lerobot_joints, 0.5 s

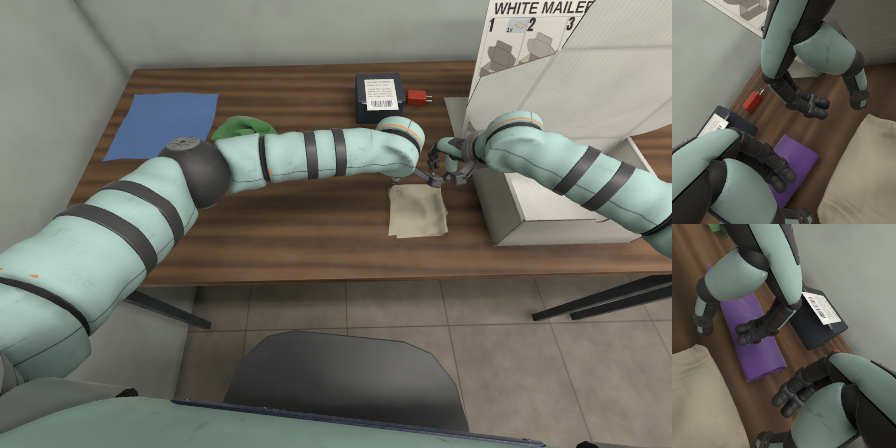R joints 54 54 -56 99 66 -62 49, 549 -173 58, 0 0 -100, 89 45 0, 24, tips 13 21 104, 17 58 105, 4 57 105. L joints 73 15 -71 78 56 -85 94, 537 -83 56, 0 0 -100, -97 23 0, 25, tips 13 -21 104, 18 -58 105, 3 -58 105. Torso joints 239. Base. Head 6 54. Camera 132 6 564, 47 6 -88, 10 -100 -1
{"right_j1.pos": 53.9, "right_j2.pos": 54.1, "right_j3.pos": -55.5, "right_j4.pos": 99.2, "right_j5.pos": 66.3, "right_j6.pos": -62.2, "right_j7.pos": 48.6, "right_grip.pos": 30, "right_thumb_x.pos": 12.6, "right_thumb_y.pos": 20.8, "right_thumb_z.pos": 104.2, "right_index_x.pos": 17.3, "right_index_y.pos": 57.9, "right_index_z.pos": 105.3, "right_middle_x.pos": 3.6, "right_middle_y.pos": 57.4, "right_middle_z.pos": 105.1, "left_j1.pos": 73.4, "left_j2.pos": 15.0, "left_j3.pos": -70.8, "left_j4.pos": 78.4, "left_j5.pos": 56.1, "left_j6.pos": -84.5, "left_j7.pos": 93.8, "left_grip.pos": 31, "left_thumb_x.pos": 12.5, "left_thumb_y.pos": -20.6, "left_thumb_z.pos": 104.2, "left_index_x.pos": 17.7, "left_index_y.pos": -57.8, "left_index_z.pos": 105.3, "left_middle_x.pos": 3.5, "left_middle_y.pos": -58.0, "left_middle_z.pos": 104.9, "t1.pos": 238.6, "forward.pos": 0.0, "left.pos": 0.0, "turn_left.pos": 0.0, "pan.pos": 5.6, "tilt.pos": 54.4}

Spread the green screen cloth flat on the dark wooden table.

{"right_j1.pos": 54.3, "right_j2.pos": 56.0, "right_j3.pos": -55.1, "right_j4.pos": 103.4, "right_j5.pos": 67.5, "right_j6.pos": -64.5, "right_j7.pos": 51.0, "right_grip.pos": 30, "right_thumb_x.pos": 13.1, "right_thumb_y.pos": 20.6, "right_thumb_z.pos": 104.1, "right_index_x.pos": 17.7, "right_index_y.pos": 57.4, "right_index_z.pos": 105.4, "right_middle_x.pos": 3.6, "right_middle_y.pos": 57.3, "right_middle_z.pos": 105.1, "left_j1.pos": 73.7, "left_j2.pos": 21.2, "left_j3.pos": -70.2, "left_j4.pos": 85.3, "left_j5.pos": 59.2, "left_j6.pos": -87.3, "left_j7.pos": 95.7, "left_grip.pos": 50, "left_thumb_x.pos": 12.5, "left_thumb_y.pos": -12.6, "left_thumb_z.pos": 104.2, "left_index_x.pos": 17.7, "left_index_y.pos": -65.8, "left_index_z.pos": 105.3, "left_middle_x.pos": 3.5, "left_middle_y.pos": -66.1, "left_middle_z.pos": 104.9, "t1.pos": 239.0, "forward.pos": -0.1, "left.pos": 0.1, "turn_left.pos": 0.0, "pan.pos": 5.7, "tilt.pos": 54.3}
